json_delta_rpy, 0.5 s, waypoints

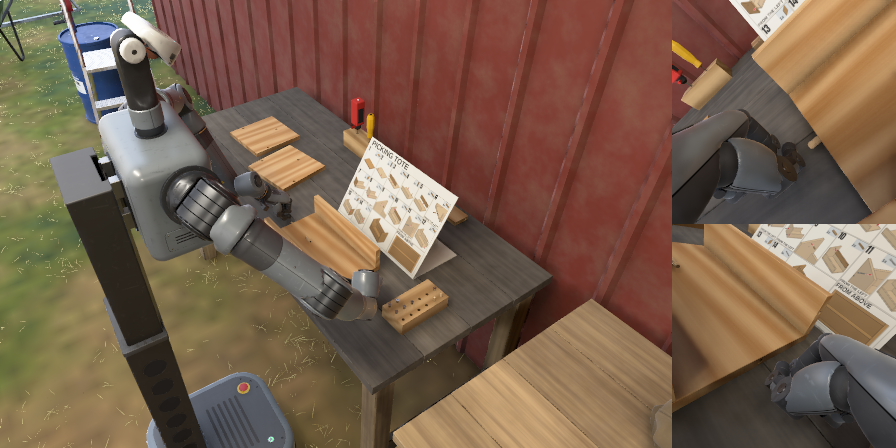R 507 -118 788, -13 21 -97, 86 51 0, 0, tips 39 68 99, 25 45 64, 6 40 64, -13 37 60. L 467 340 790, -1 6 -100, -100 -8 0, 0, tips 39 -63 103, 25 -44 65, 6 -40 65, -13 -37 59. Base. Camera -116 -1048 2048, 38 65 -66, 86 -51 -1

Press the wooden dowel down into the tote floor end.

{"right": {"position": {"x": -0.6, "y": -0.1, "z": -0.1}, "rotation": {"roll": 0.1, "pitch": 0.1, "yaw": 0.1}, "thumb": {"thumb_x": -1.7, "thumb_y": -4.9, "thumb_z": 2.4}, "index": {"index_x": -0.2, "index_y": -1.2, "index_z": 0.6}, "middle": {"middle_x": 0.0, "middle_y": 0.0, "middle_z": -0.1}, "ring": {"ring_x": 0.3, "ring_y": -0.6, "ring_z": 0.4}}, "left": {"position": {"x": -0.6, "y": 0.2, "z": 0.0}, "rotation": {"roll": 0.0, "pitch": 0.2, "yaw": -0.1}, "thumb": {"thumb_x": -2.4, "thumb_y": -1.8, "thumb_z": -2.0}, "index": {"index_x": 0.0, "index_y": 2.2, "index_z": -0.2}, "middle": {"middle_x": 0.0, "middle_y": 0.0, "middle_z": -0.1}, "ring": {"ring_x": -0.3, "ring_y": 0.0, "ring_z": 0.7}}, "base": {"forward": -0.1, "left": 0.0, "turn_left": 0.0}}
